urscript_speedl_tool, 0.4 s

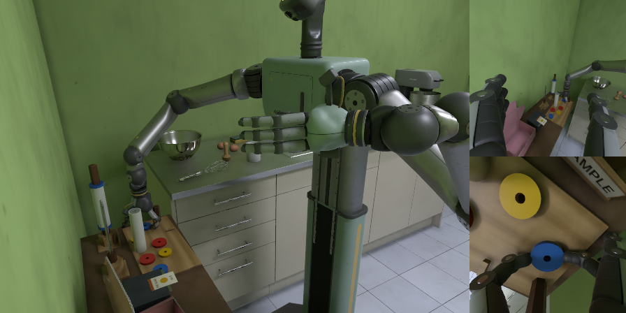R -391 719 1128, 1 100 -1, -93 1 37, 44, tips 0 -33 129, 23 91 138, 0 29 130, -23 89 140. L 56 159 585, -86 7 51, 51 0 86, 126, tips 0 76 145, 23 -74 147, 0 -74 147, -23 -74 147. Base. Camera 728, -1 35 94, 100 4 0

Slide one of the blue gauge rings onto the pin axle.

speedl(in_tool([0.002, -0.006, -0.163, 0.00, 0.00, -0.23]), a=5) # right
rq_move(197) # right
set_thumb([0.000, 0.000, 0.000]) # right
set_index([0.000, -0.006, 0.003]) # right
set_middle([0.000, 0.000, 0.000]) # right
set_ring([0.000, -0.016, 0.007]) # right
speedl(in_tool([0.000, 0.000, 0.001, 0.00, 0.00, 0.00]), a=5) # left
rq_move(0) # left
set_thumb([0.000, 0.000, 0.000]) # left
set_index([0.000, 0.000, 0.000]) # left
set_middle([0.000, 0.000, 0.000]) # left
set_ring([0.000, 0.000, 0.000]) # left
set_base([0.000, 0.000, 0.000])
